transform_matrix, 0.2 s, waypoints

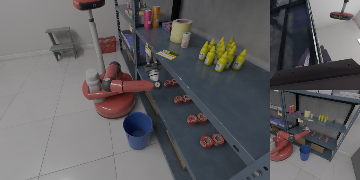R 301 -320 751, 1 71 70, -100 0 1, 36. Camera -3 -1126 1172, 17 73 -66, 97 -26 -4
matrix: -0.004 -1.000 0.005 0.301 0.700 0.001 0.714 -0.320 -0.714 0.007 0.700 0.751; gripper: 0.036

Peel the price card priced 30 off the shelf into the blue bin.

matrix: -0.005 -1.000 0.006 0.301 0.700 0.001 0.714 -0.319 -0.714 0.008 0.700 0.752; gripper: 0.003
